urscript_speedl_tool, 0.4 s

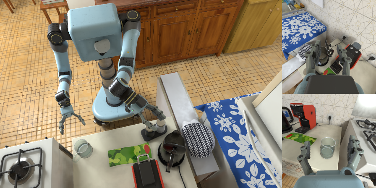R -416 1009 430, 44 13 -89, -88 -14 -46, 104. L 52 757 346, 73 46 -51, -55 -7 -83, 50. Camera 1948, -3 84 55, 100 3 0

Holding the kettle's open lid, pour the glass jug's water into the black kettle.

speedl(in_tool([-0.089, -0.012, 0.012, 0.00, 0.00, 0.00]), a=5) # right
rq_move(0) # right
speedl(in_tool([-0.081, -0.006, 0.042, 0.00, 0.00, 0.00]), a=5) # left
rq_move(133) # left
